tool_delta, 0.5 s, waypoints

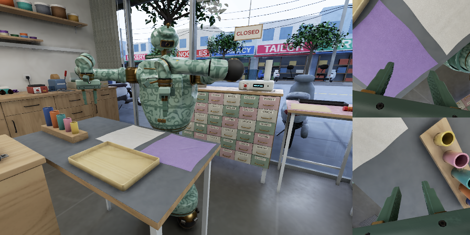R -477 168 899, -3 100 0, -81 -2 -59, 38. L -52 193 754, -1 100 1, -1 -1 100, 62. Base. Camera 346, 0 28 96, 100 1 0

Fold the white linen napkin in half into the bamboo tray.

R576409511500501464497 L558505522500500542481 B500500500
